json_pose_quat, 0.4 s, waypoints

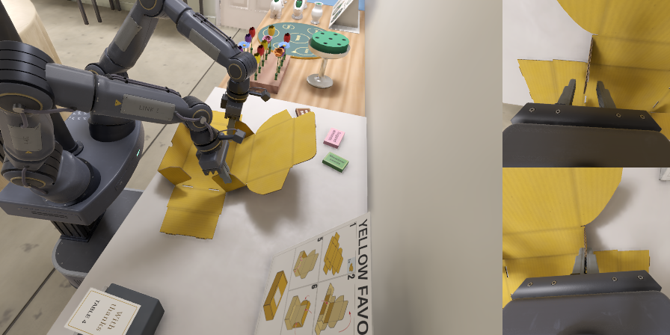R 540 -119 69, 35 -1 -94, -1 -100 0, 2. L 513 113 63, -13 0 -99, -1 -100 0, 40. Base. Camera 633 -644 686, -4 68 -73, 99 11 6
{"right": {"position": [0.540, -0.119, 0.069], "rotation": [0.003, 0.984, -0.004, 0.176], "gripper": 0.002}, "left": {"position": [0.513, 0.113, 0.063], "rotation": [0.001, -0.998, 0.004, 0.066], "gripper": 0.040}, "base": [0.000, 0.000, 0.000]}

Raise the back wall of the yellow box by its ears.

{"right": {"position": [0.534, -0.118, 0.069], "rotation": [0.004, 0.975, 0.000, 0.223], "gripper": 0.000}, "left": {"position": [0.535, 0.112, 0.065], "rotation": [0.001, -0.993, 0.004, 0.121]}}
